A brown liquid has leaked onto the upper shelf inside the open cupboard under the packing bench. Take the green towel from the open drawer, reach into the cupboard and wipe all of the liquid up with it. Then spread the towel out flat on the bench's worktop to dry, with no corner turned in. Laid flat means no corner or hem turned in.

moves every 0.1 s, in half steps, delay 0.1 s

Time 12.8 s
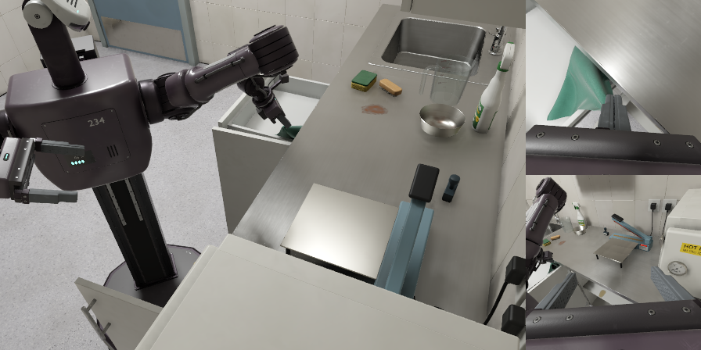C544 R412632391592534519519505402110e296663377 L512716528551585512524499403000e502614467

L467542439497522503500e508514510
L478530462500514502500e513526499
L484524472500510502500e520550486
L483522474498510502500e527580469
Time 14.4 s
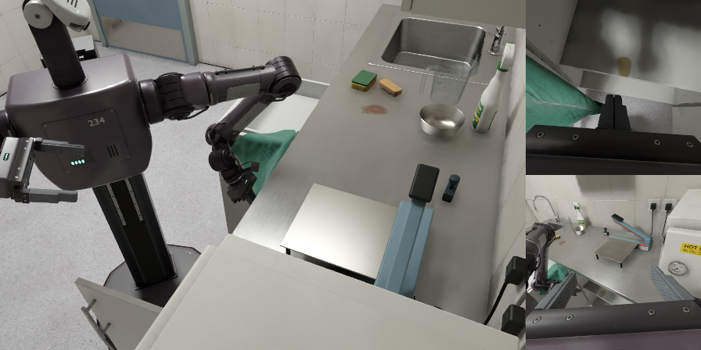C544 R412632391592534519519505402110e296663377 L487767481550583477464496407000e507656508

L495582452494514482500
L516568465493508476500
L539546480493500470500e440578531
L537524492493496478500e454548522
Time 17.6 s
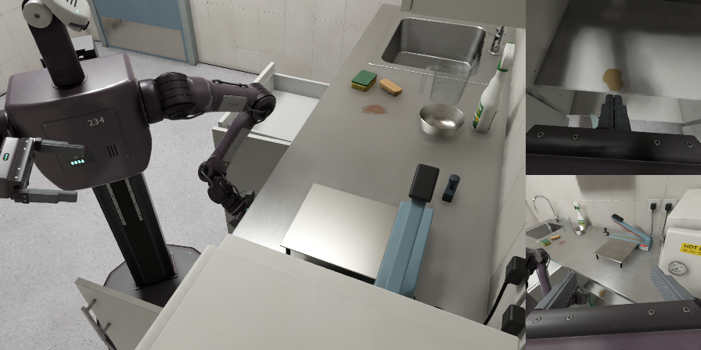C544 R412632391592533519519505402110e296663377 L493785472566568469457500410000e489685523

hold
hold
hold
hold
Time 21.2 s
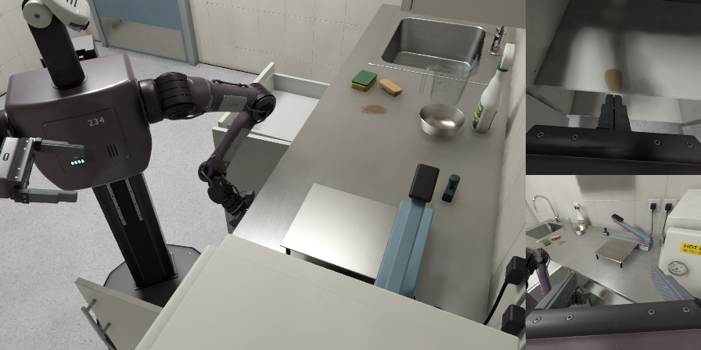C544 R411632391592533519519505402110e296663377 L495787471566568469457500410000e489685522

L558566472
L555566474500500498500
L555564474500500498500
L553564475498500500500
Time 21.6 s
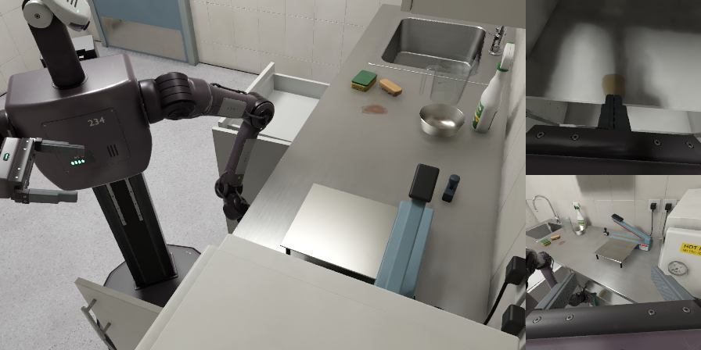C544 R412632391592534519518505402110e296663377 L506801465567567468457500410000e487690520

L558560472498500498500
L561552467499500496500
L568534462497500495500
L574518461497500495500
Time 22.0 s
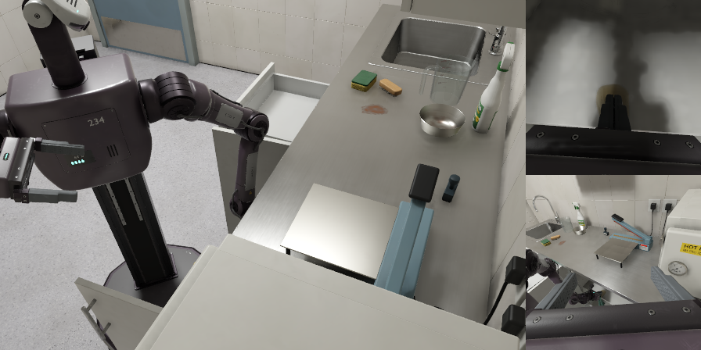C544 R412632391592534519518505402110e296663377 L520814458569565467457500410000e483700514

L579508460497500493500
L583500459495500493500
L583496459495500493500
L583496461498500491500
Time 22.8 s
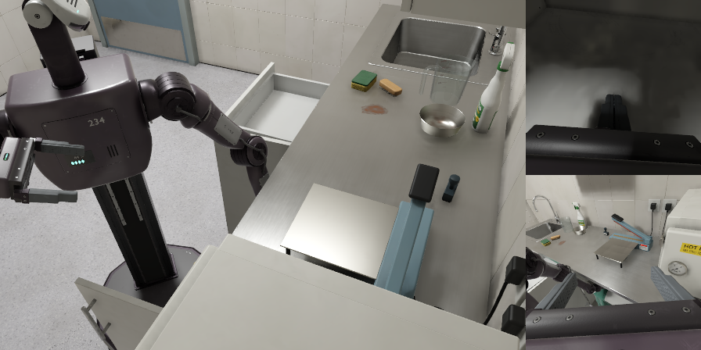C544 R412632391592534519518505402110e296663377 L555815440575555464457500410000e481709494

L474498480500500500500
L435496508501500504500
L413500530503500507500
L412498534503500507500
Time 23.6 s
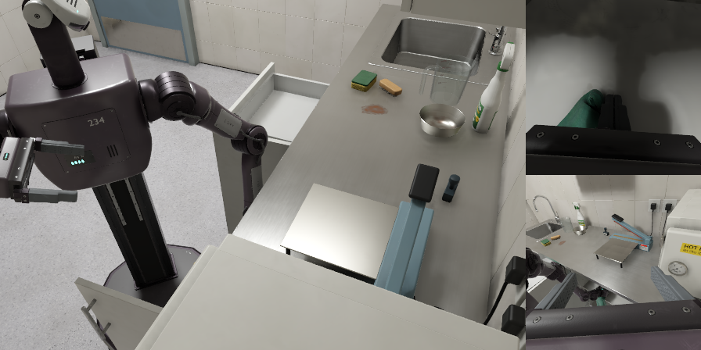C544 R412632391592533519519505402110e296663377 L528815445571562466457500410000e482706504

L460500540
L507500541
L552498516498500498500
L579498487497500493500
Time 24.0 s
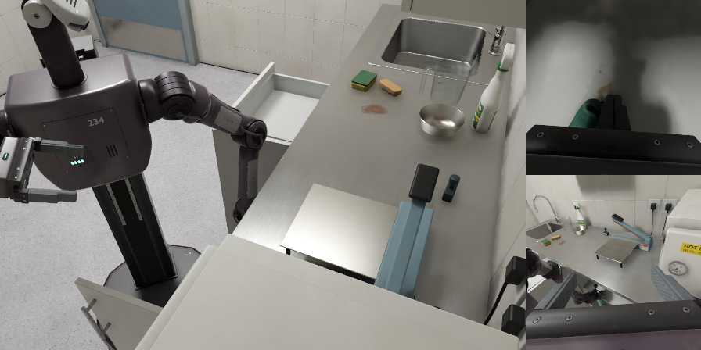C544 R411632391592533519519505402110e296663377 L523815453570564467457500410000e481703510

L591498471496500491500
L589498469495500493500
L589496471497500493500
L586496474497500493500
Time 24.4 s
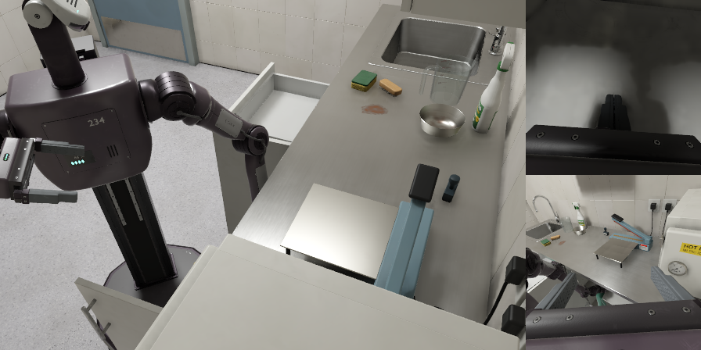C544 R412632391592534519518505402110e296663377 L543815447573559465457500410000e482706503

L587496479495500493500
L577496487495500493500
L540496515
L494498546502498500500
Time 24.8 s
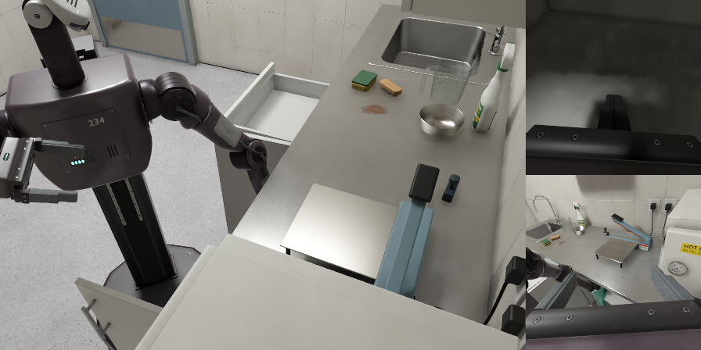C544 R412632391592534519518505402110e296663377 L560815444576554464457500410000e481710491

L455498555503498505500
L427498549503500507500
L418498547505500507500
L416500545505500507500
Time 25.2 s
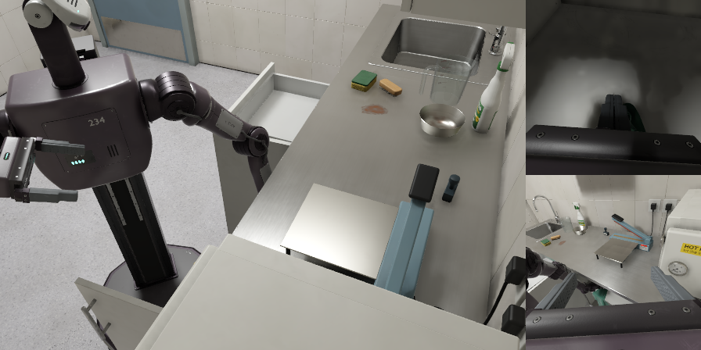C544 R412632391592534519519505402110e296663377 L549815454574558465458500409000e483706502

L416500545503500507500
L417500543502500509500
L424500528503502507500
L439500507503502505500
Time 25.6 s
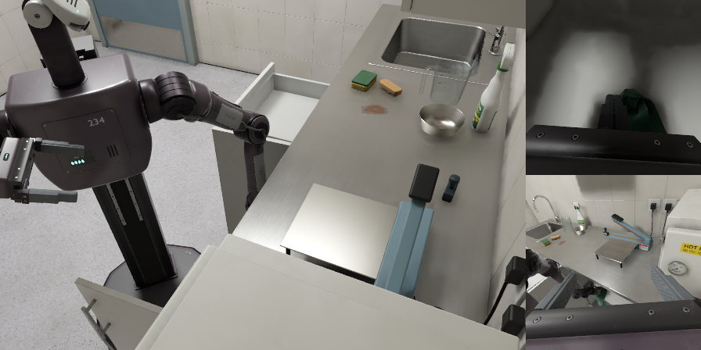C544 R412632391592533519519505402110e296663377 L531815463570563467458500409000e483701512

L488500481500500500500
L539498462497500495500
L570498454495500493500
L581498459497500493500
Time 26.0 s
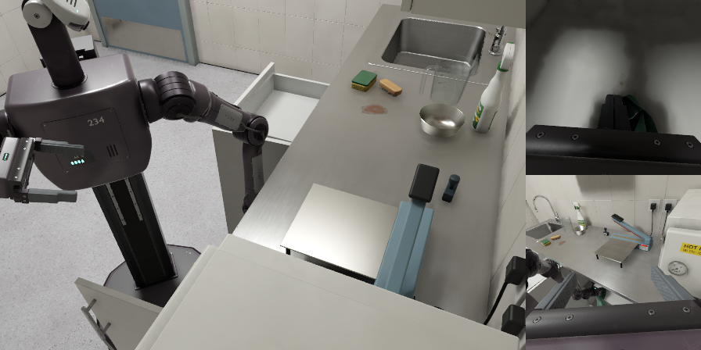C544 R411632391592533519518505402110e296663377 L532815458571562466457500410000e482701511

L585498462497500493500
L585496462495500493500
L582496463496500491500
L576496462498500491500
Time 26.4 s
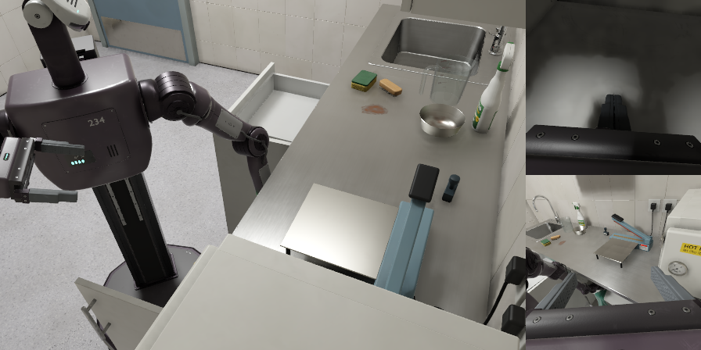C544 R412632391592534519519505402110e296663377 L551815449574557465457500410000e482706502

L546496453497500495500
L507496452
L461498481502498502500
L431496515503498505500
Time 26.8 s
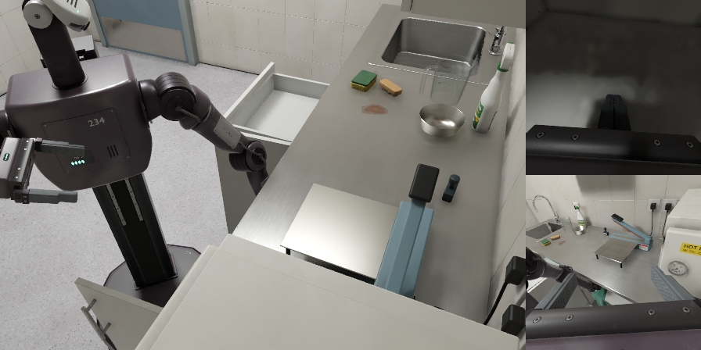C544 R412632391592534519518505402110e296663377 L558815440576554464457500410000e480711490

L414498534503500507500
L412498535503502507500
L412500537503500507500
L414500538505500507500
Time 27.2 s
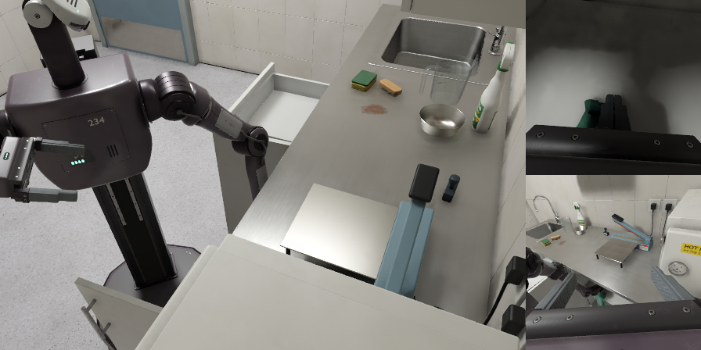C544 R412632391592533519519505402110e296663377 L540815446573559465457500410000e482706502

L414498538505500507500
L414494538503500507500
L419474539503500507500
L430450539
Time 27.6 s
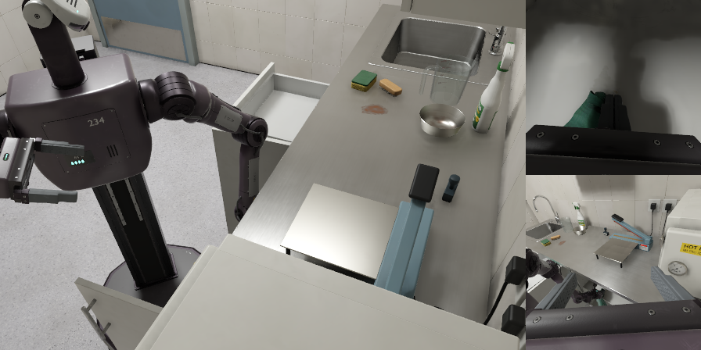C544 R412632391592533519519505402110e296663377 L521814455569564467457500410000e482702511

L434436538502500502500
L434432538
L436428537500500502500
L436428537500500502500
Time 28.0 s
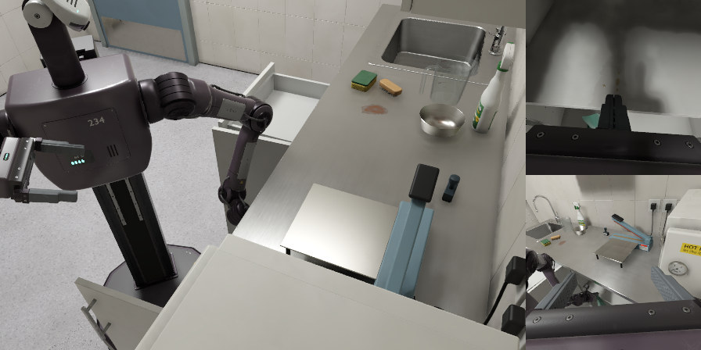C544 R412632391592533519519505402110e296663377 L504798465567567468458500409000e487690520

L436428539502502502500
L441432536
L464458523500500500500
hold
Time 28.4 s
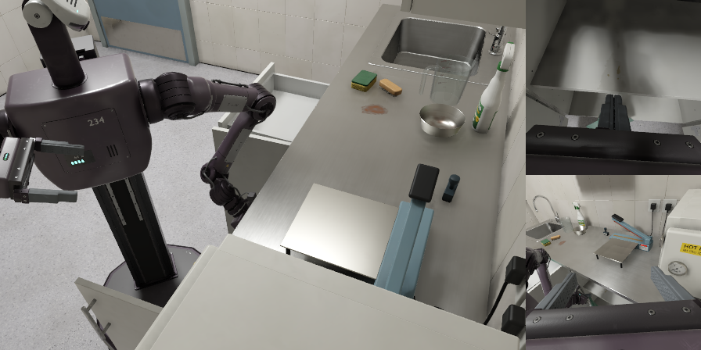C544 R412632391592533519519505402110e296663377 L493785471566569469457500410000e489685523

hold
hold
L500498500
hold
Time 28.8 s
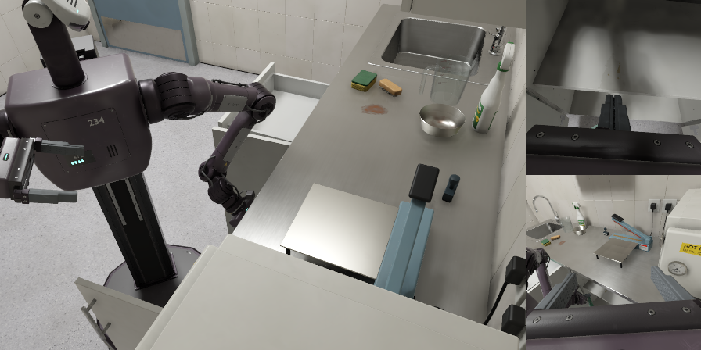C544 R412632391592533519518505402110e296663377 L493785472566568469457500410000e489684523

hold
hold
hold
hold
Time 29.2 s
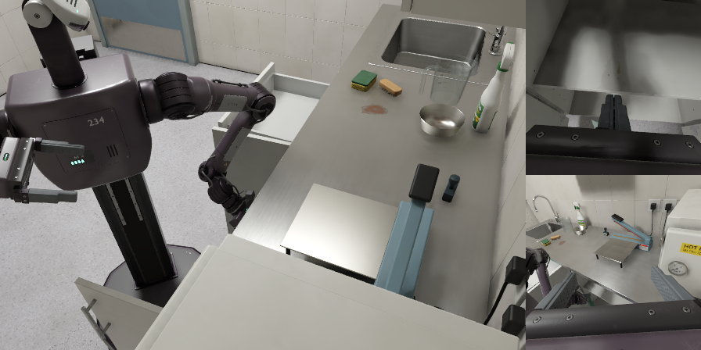C544 R412632391592533519519505402110e296663377 L493785472566568469457500410000e489684523

hold
hold
hold
hold
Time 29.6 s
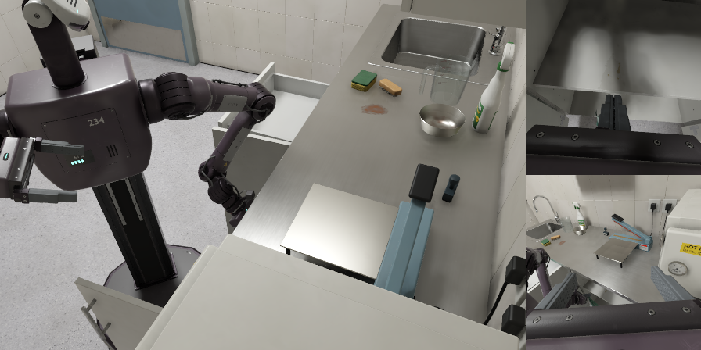C544 R412632391592533519519505402110e296663377 L493785472566568469457500410000e489684523

hold
hold
hold
hold
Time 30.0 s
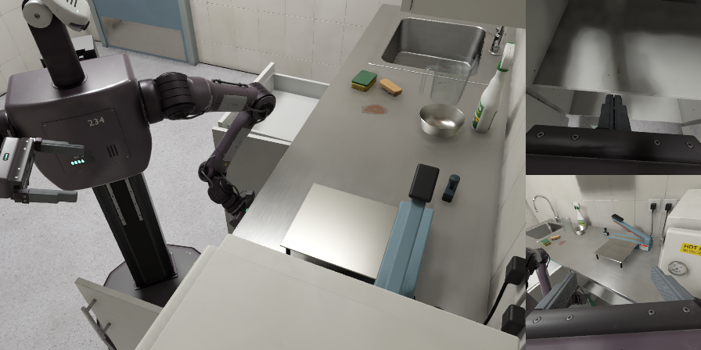C544 R412632391592533519519505402110e296663377 L493785472566568469457500410000e489684523

hold
hold
hold
hold
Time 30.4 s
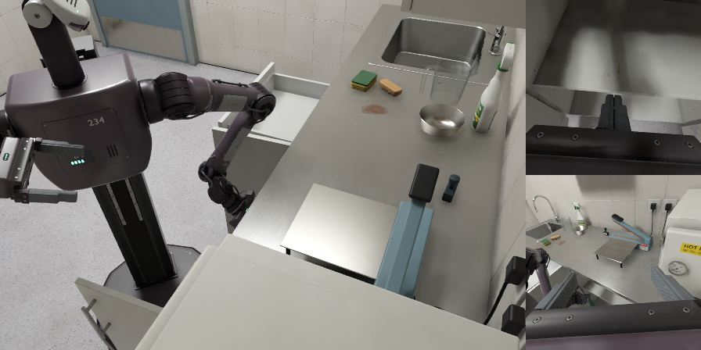C544 R412632391592533519519505402110e296663377 L493785472566568469457500410000e489684523

hold
hold
hold
hold
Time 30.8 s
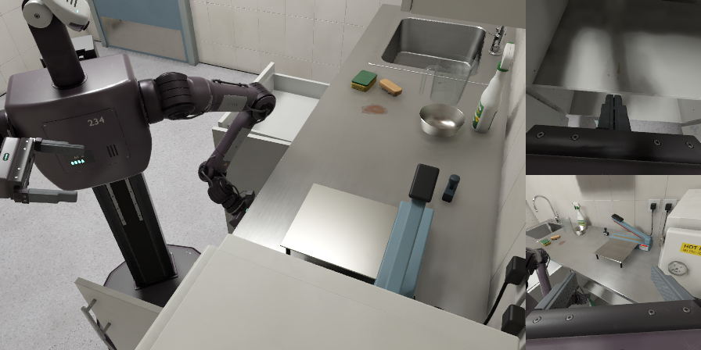C544 R412632391592533519519505402110e296663377 L493785472566568469457500410000e489684523

hold
hold
hold
hold
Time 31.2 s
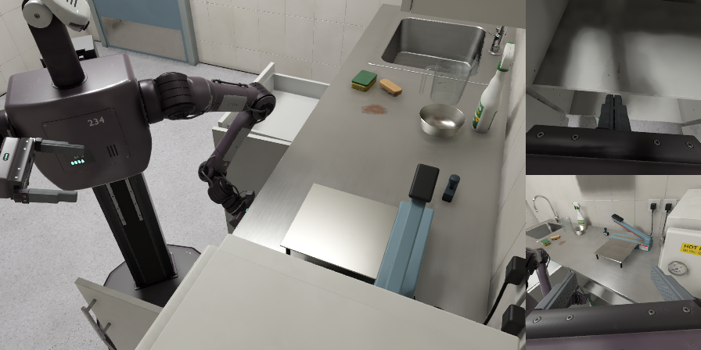C544 R412632391592533519519505402110e296663377 L493785472566568469457500410000e489684523

hold
hold
hold
hold
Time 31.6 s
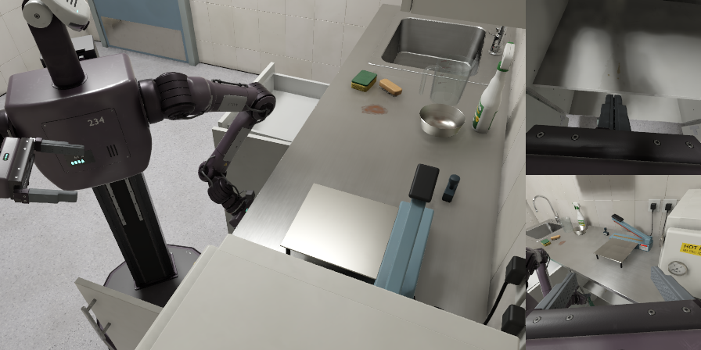C544 R412632391592533519519505402110e296663377 L493785472566568469457500410000e489684523

hold
hold
L502504498
L517524487
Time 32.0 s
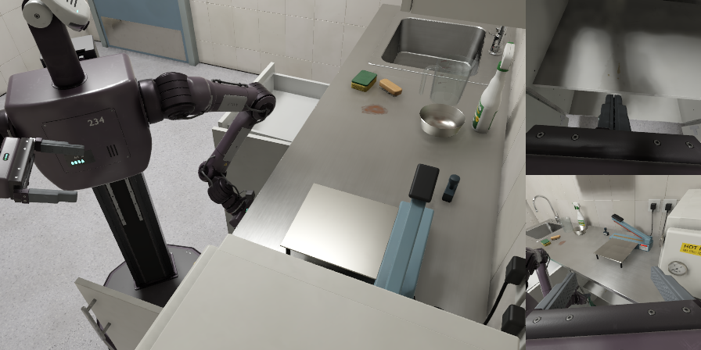C544 R412632391592533519519505402110e296663377 L493785471566568469457500410000e489685523

L534546477
L543556471498500498500
L543558471
L542558470
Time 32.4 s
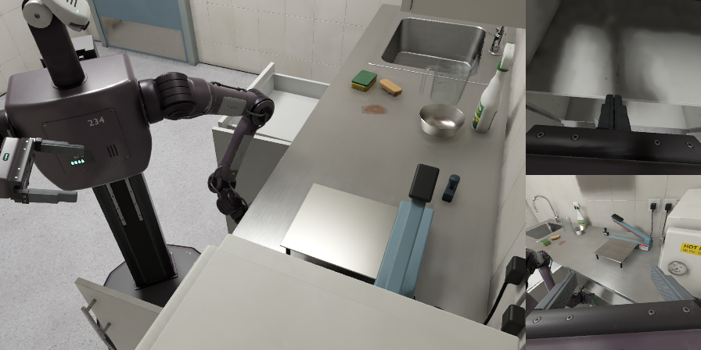C544 R412632391592534519518505402110e296663377 L500795466567567468457500410000e487689521

L542556470
L543554471500500500500
L545552471498500498500
L552546469
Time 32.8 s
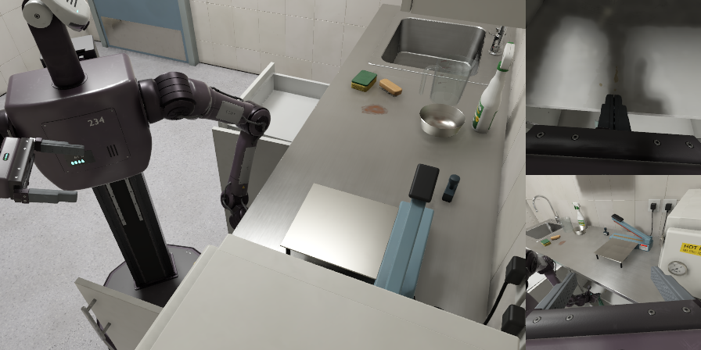C544 R412632391592534519518505402110e296663377 L511808459568567468457500410000e484696517

L557536468499500496500
L563520467497500493500
L567508466497500493500
L571500465497500493500
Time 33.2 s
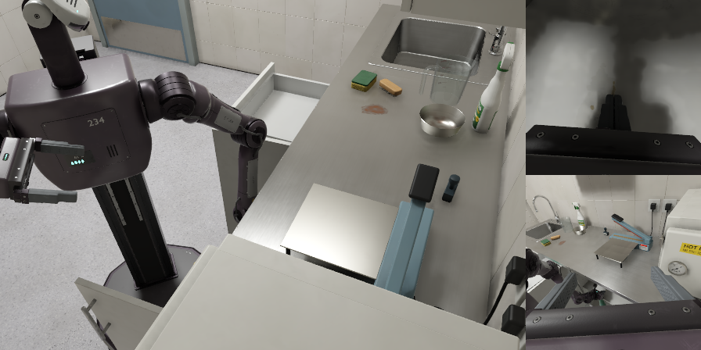C544 R411632391592533519518505402110e296663377 L526816451570563467457500410000e481704509

L572496463495500493500
L570496463495500495500
L570496463497500493500
L570496464497500493500
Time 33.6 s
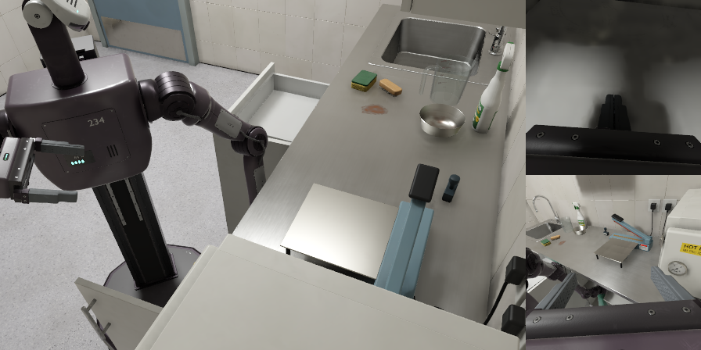C544 R412632391592534519518505402110e296663377 L540815444573559465457500410000e482706503

L570498464497500493500
L568496470497500493500
L562498481497500495500
L552498516
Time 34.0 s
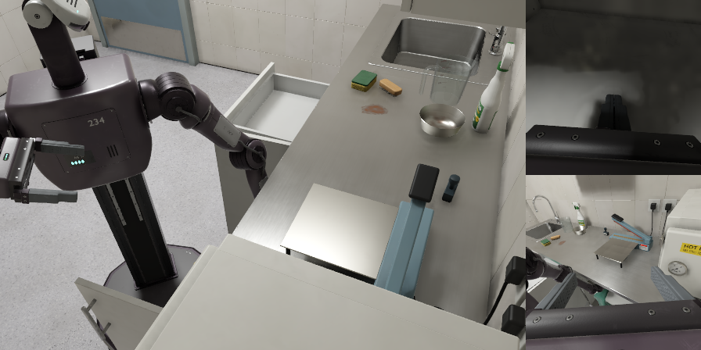C544 R412632391592534519518505402110e296663377 L555815436576555464457500410000e480710492

L535496547
L510494558
L483498547502500500500
L459504507502500502500
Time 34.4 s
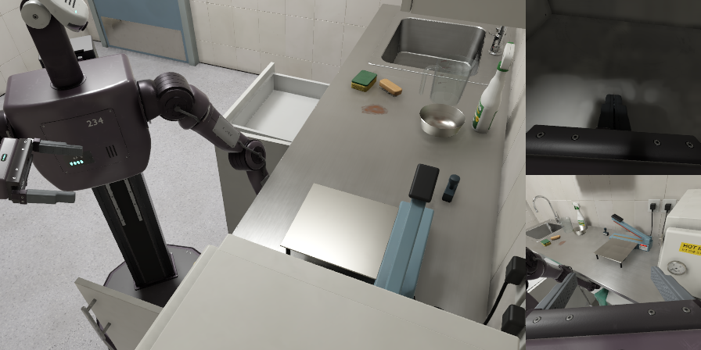C544 R411632390592533519518505402110e296663377 L560815445576554464457500410000e480711491

L456498468
L456496443500500502500
L454498440502500502500
L447500470502500502500
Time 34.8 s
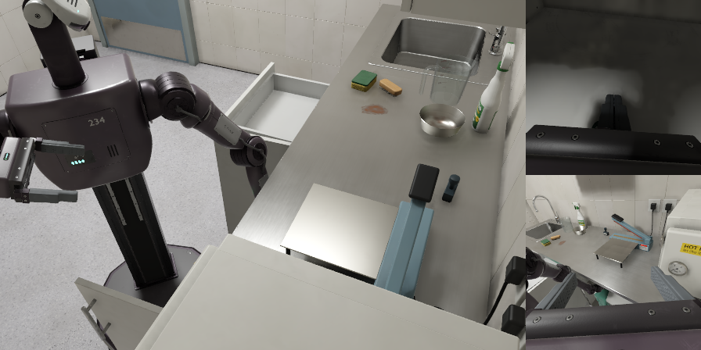C544 R412632391592533519518505402110e296663378 L551815437575556464457500410000e481710494

L442498503501500504500
L436498531503500505500
L435498543503500505500
L432500546503500507500
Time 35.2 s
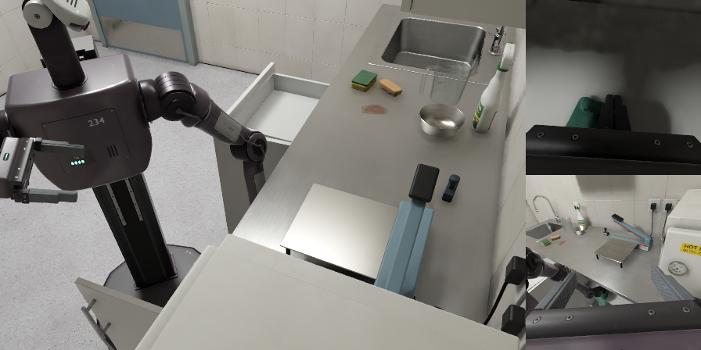C544 R412632391592533519519505402110e296663377 L538815439573559466457500410000e481708499

L442500546503500507500
L472500549
L509498543
L545500520498500498500
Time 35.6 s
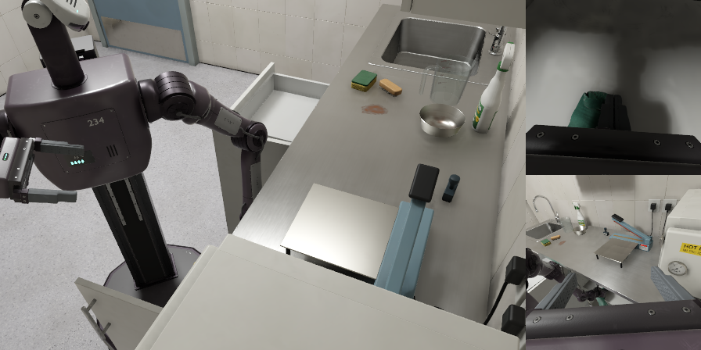C544 R411632391592533519519505402110e296663377 L530815450571562466457500410000e482704508

L569500493497500495500
L577498478497500493500
L577498476497500493500
L575498476495500493500
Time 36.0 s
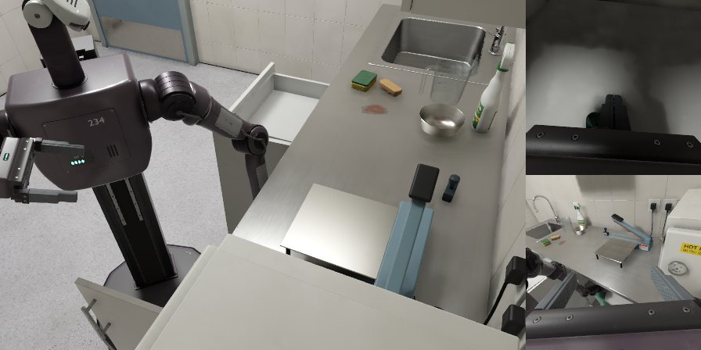C544 R412632391592534519518505402110e296663377 L544816448573559465457500410000e482706504

L573496477497500493500
L560496472497500493500
L545496463
L511496449
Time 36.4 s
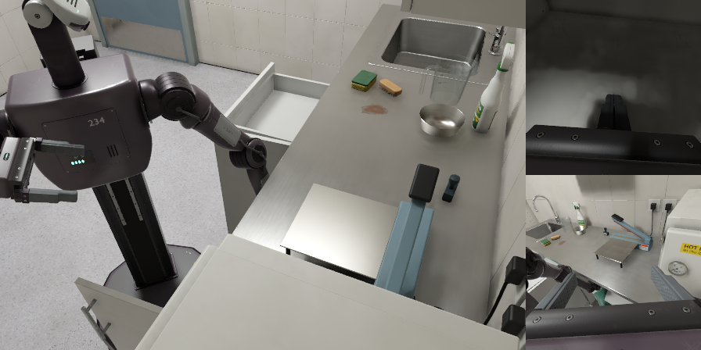C544 R412632391592534519518505402110e296663377 L559815442576554464457500410000e481710492

L479496446
L500500502
hold
hold
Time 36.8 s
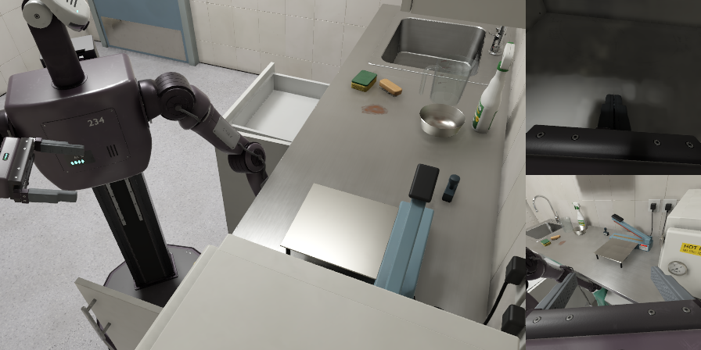C544 R412632391592533519518505402110e296663377 L560816440576554464457500410000e480711489

hold
L500496502
hold
hold
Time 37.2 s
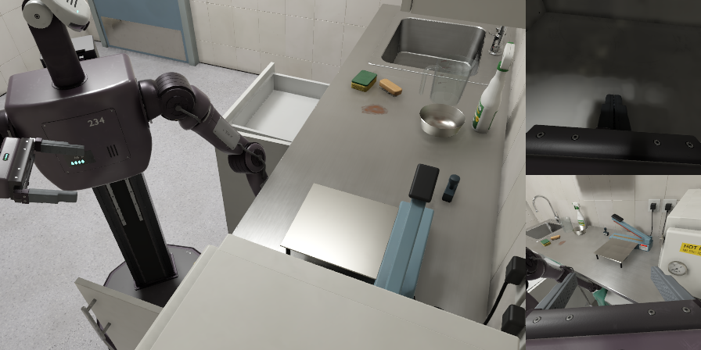C544 R412632391592533519518505402110e296663377 L560816440576554464457500410000e480711489

hold
hold
hold
hold
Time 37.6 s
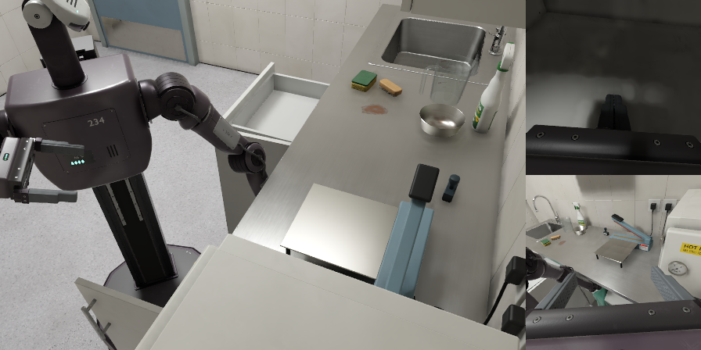C544 R412632391592533519519505402110e296663377 L560816440576554464457500410000e480711489

hold
hold
hold
hold
